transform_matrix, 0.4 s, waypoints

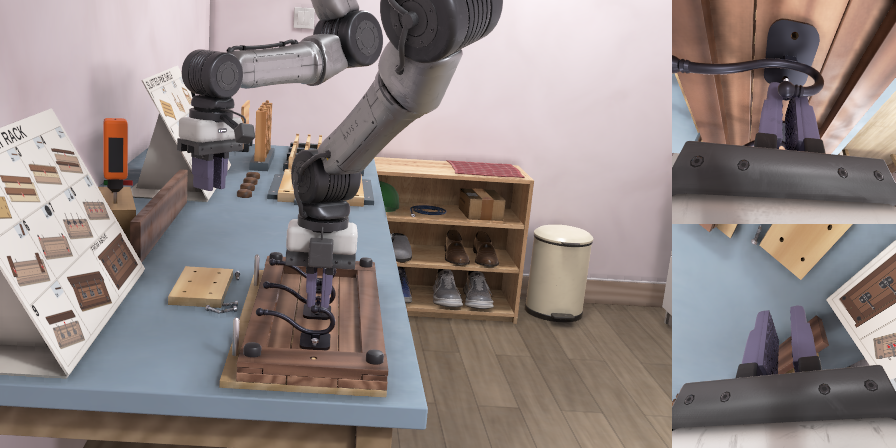R 98 -77 162, 0 0 -100, 65 76 0, 16. L -91 152 57, 0 -1 -100, -100 0 0, 8. Base. Camera -96 1296 462, -1 -97 -25, -100 0 6
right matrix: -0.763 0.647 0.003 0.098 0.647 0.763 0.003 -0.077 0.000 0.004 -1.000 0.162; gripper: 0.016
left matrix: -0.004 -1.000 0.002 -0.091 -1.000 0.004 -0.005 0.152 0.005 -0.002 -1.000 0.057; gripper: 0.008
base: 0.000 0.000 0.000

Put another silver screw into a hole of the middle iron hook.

right matrix: -0.763 0.647 0.003 0.098 0.647 0.763 0.003 -0.078 0.000 0.004 -1.000 0.162
left matrix: -0.004 -1.000 0.002 -0.091 -1.000 0.004 -0.005 0.153 0.005 -0.002 -1.000 0.046; gripper: 0.000
